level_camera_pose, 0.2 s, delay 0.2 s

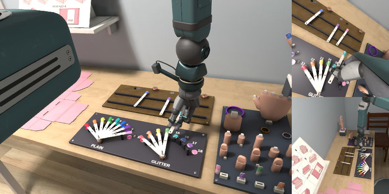R 59 412 430, -37 80 -48, 49 61 63, 0, tips 43 45 120, 20 45 120, 5 40 63. Base. Camera 1273, -5 56 83, 100 9 0
R515603357463580452549561563000t500500500i500500500m500500500 B500500500

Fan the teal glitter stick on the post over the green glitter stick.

R510606347458578453551563558000t499500500
